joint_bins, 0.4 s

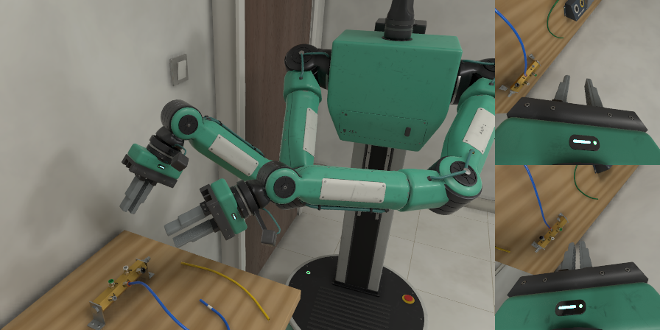R joints 52 -11 30 97 -37 -94 -101, 712 -446 261, 52 -36 -78, 68 -39 63, 9. L joints 71 -10 -67 55 -138 31 121, 775 -297 276, 60 -72 -35, 39 -11 91, 31. Torso joints 656. Camera 1265 35 721, -82 -33 -47, -37 93 0

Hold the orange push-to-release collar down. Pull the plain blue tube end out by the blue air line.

127 128 129 129 128 129 127 22 127 128 129 128 127 128 127 71 99
